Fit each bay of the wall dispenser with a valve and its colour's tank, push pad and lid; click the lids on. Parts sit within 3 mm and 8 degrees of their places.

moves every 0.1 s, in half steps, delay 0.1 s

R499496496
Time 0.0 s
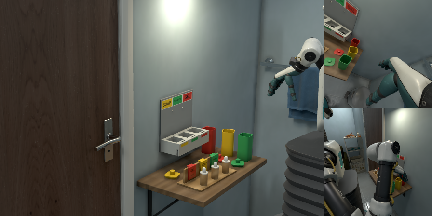C515 R627621750500600500428500570096t515488623i521606624m504606625r487607622l472604602e698627749

B499501503
B497505512
R497496497 B493509525
B490513538
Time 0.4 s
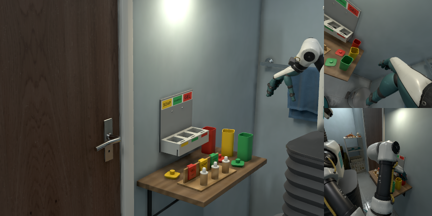C515 R623621747499600499426500567096t515488623i521606624m504606625r487607622l472604602e694627748

B487517549
B484521557
B481523565
B480525571
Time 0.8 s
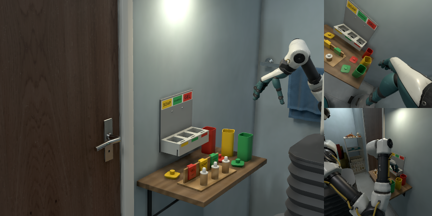C515 R605620728500600500416500554096t515488623i521606624m504606625r487607622l472604602e675628741

B479526575
B478527576
B478527576
B479525574
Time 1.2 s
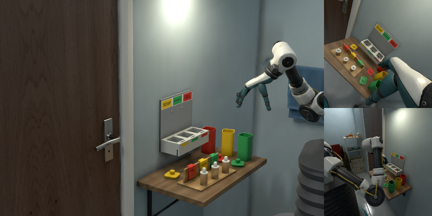C515 R588621703500600500407500536096t515488623i521606624m504606625r487607622l472604602e657627732

B481524569
R502498500 B483522562
B485519554
B488515545
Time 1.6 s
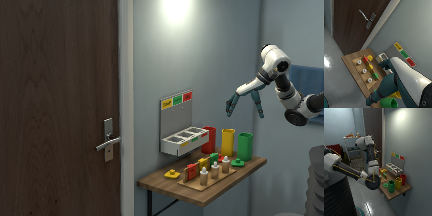C515 R576621672500600500401500514096t515488623i521606624m504606625r487607622l472604602e635627713

B491511533
B494507520
B498503508
hold
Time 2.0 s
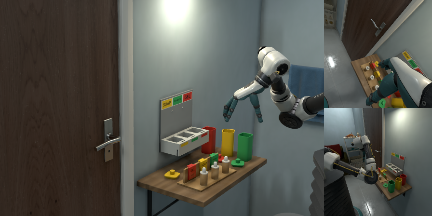C515 R574620662500600500400500507096t515488623i521606624m504606625r487607622l472604602e630627707

hold
hold
hold
hold
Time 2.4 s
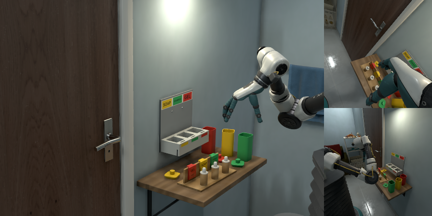C515 R574621663500600499400500508096t515488623i521606624m504606625r487607622l472604602e629627707

hold
hold
hold
R500492496
R502482496e506484504
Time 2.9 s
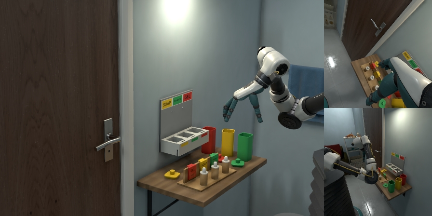C515 R574621663500600499400500508096t515488623i521606624m504606625r487607622l472604602e629627707

R502466496e510468504
R502452498e512454502
R502444496e506450500
R502442496e506448502
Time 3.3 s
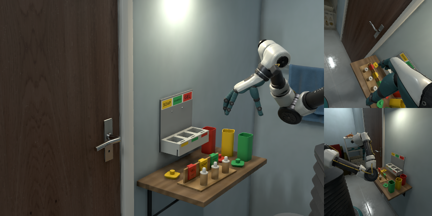C515 R574613663500600499400500508096t515488623i521606624m504606625r487607622l472604602e629622706

R500444496e508448502
R500452498e512452502
R500456496e512454502
R500452496e510452502
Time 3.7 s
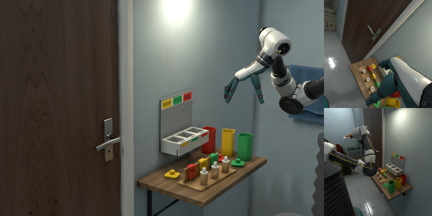C515 R574601663500600499400500508096t515488623i521606624m504606625r487607622l472604602e629610705

R500452496e510454502
R500452496e510452504
R500456496e510454504
R500464498e516458506
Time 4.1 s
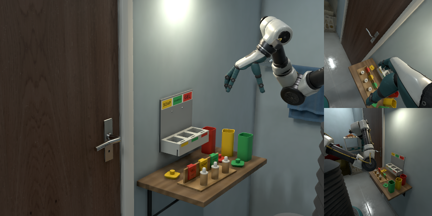C515 R574591662500600499400500508096t515488623i521606624m504606625r487607622l472604602e629600704

R500480498e518472508
hold
hold
hold
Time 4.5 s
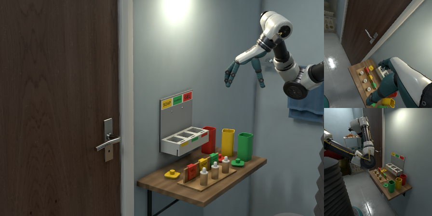C515 R574589663500600499400500508096t515488623i521606624m504606625r487607622l472604602e631597705

hold
hold
E499500
E484502
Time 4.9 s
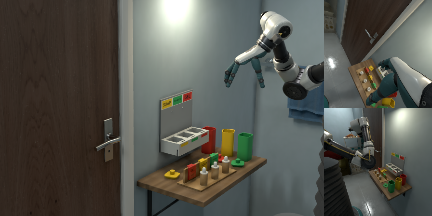C515 R574589663500600499400500508096t515488623i521606624m504606625r487607622l472604602e631597704

E456504
E422508
E393510
E377512
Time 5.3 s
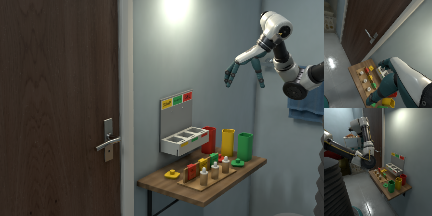C515 R574589663500600499400500508096t515488623i521606624m504606625r487607622l472604602e631597704

E379512
E398510
E432506
hold
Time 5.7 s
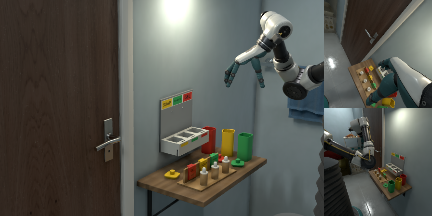C515 R574589663500600499400500508096t515488623i521606624m504606625r487607622l472604602e631597704

hold
hold
hold
hold
hold
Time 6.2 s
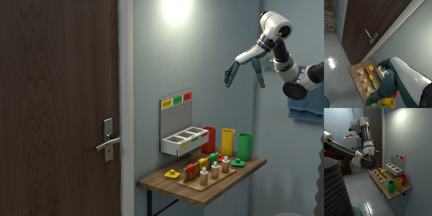C515 R574589663500600499400500508096t515488623i521606624m504606625r487607622l472604602e631597704

hold
Rm500497500
Ri498500500m500480498r500487501l500497502
Ri496500500m500453483r500460494l502476507
Ri495500500m502445459r502440468l506444494
Rm503462455r503451451l507440465
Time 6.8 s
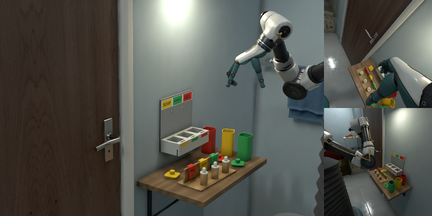C515 R574589663500600499400500508079t515488623i517606624m504557606r487562612l474574609e631597704

Ri498500500m502486469r503478455l504464454
Rl501493468
Rm500500496r500500492l500501487
Rr500500497l501501495
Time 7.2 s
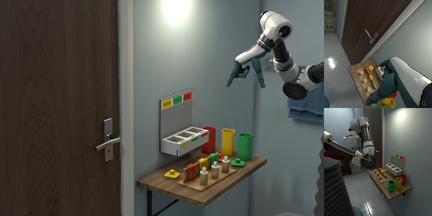C515 R574589663500600499400500508072t515488623i515605624m506543575r490540568l478539564e631597704

R500496494
R500498492497498500500
R500502486493498498500l500500499
R500504480490496498500
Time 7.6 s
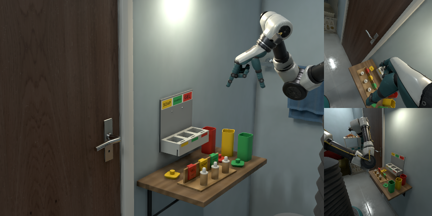C515 R574589662500600498400500507072t515488623i515606624m506544574r490540566l479539560e631597704

R502506473486494497500
R503508466480492497500
R502510459476492495500
R502510453470492492500
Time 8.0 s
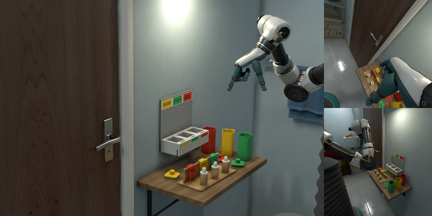C515 R574591656503599486400503502072t515488623i515606624m506544574r490540566l479539560e632599704

R505506448465492492500
R508504442461492491500
R510500441455492488500
R510496438448494486500
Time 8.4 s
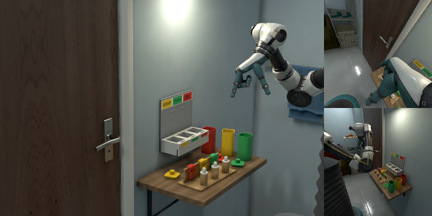C515 R576593644510592462401509495072t515488623i515606624m506544574r490540566l479539560e634603701

R511488437442496483500
R511478439438498482500
R508468445431502478500
R505458453427506473500
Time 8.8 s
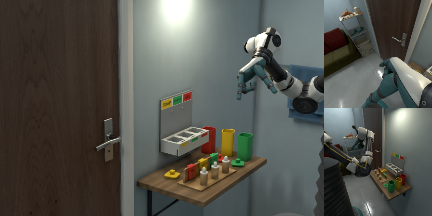C515 R578589631522566428403518486072t515488623i515606624m506544574r490540566l479539560e638609698

R499446465423508469500
R492436477419510465500
R482428495414512460500
R473420515410514456500
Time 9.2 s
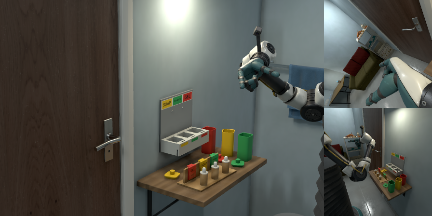C515 R577573624525502403408533477072t515488623i515606624m506544574r490540566l479539560e646617692

R463416536403514452500
R455418557398514446500
R448424578394510441500
R442436598388504439500
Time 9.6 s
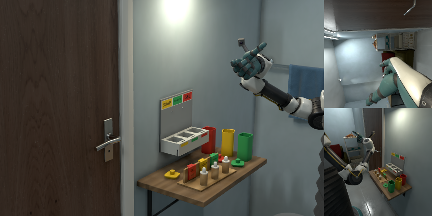C515 R569556634507439421419543460072t515488623i515606624m506544574r490540566l479539560e649621687

R439454612384498437500
R438476618379490438500
R438498618377484441500
R439522609375476443500
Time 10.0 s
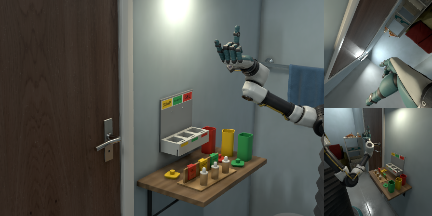C515 R552548665465406500441522422072t515488623i515606624m506544574r490540566l479539560e652627676

R439548595374470444500
R441570574372466448500
R443588547374464452500
R446600519378462454500
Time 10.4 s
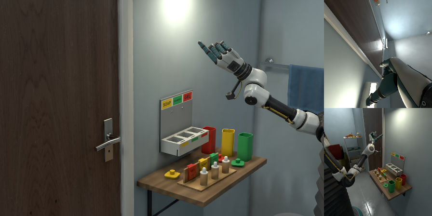C515 R538564684428457554460463416072t515488623i515606624m506544574r490540566l479539560e651630666

R451602492385462455500
R457602470390464456500
R466596450402468456500
R476594443415472455500
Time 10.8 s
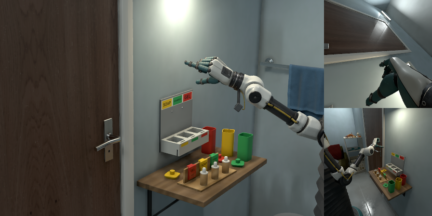C515 R528589679411524540458422453072t515488623i515606624m506544574r490540566l479539560e649632657

R484586443434476455500
R491580448451482455500
R499574456465486456500
R506568466480488456500
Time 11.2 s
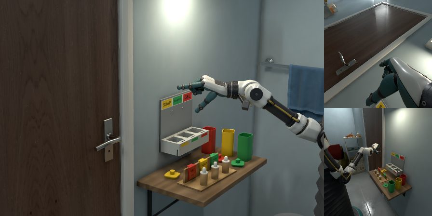C515 R526609667422562511437425477072t515488623i515606624m506544574r490540566l479539560e647632652

R509562478492490457500
R514558489502492459500
R518556499509492461500
R522550509515494463500
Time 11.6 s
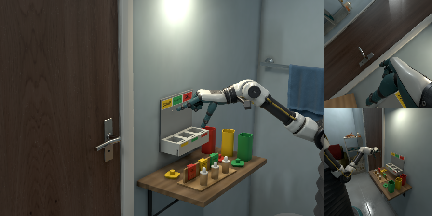C515 R530623665443582506420447473072t515488623i515606624m506544574r490540566l479539560e645631653

R525544515518494466500
R527538519519496468500
R526532522520496469500
R528528523519496471500
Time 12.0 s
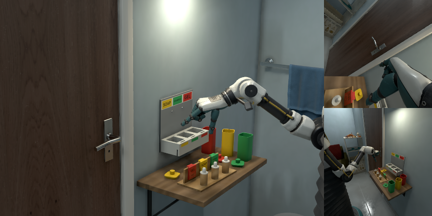C515 R535631668461591515412468466072t515488623i515606624m506544574r490540566l479539560e643630654

R528524523517496475500
R524520522515496478500
R521514519513496482500
R519508517512498483500
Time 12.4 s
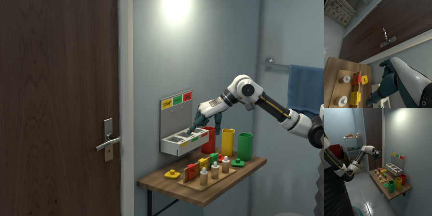C515 R540637674477594525409488460072t515488623i515606624m506544574r490540566l479539560e641629656

R518506513509498486500
R514504509507498490500
R510502504504498493500
R504500501
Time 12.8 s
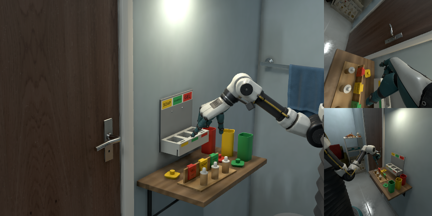C515 R544639677485594530409499458072t515488623i515606624m506544574r490540566l479539560e640629658

R503498500501500499500
hold
hold
R500496497
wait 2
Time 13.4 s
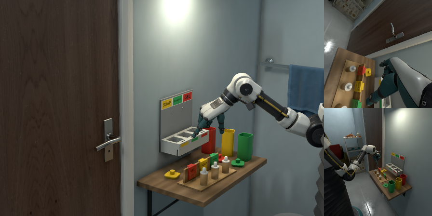C515 R544639678486594531409500458072t515488623i515606624m506544574r490540566l479539560e640629658

R501494496
hold
R501494496
hold
hold
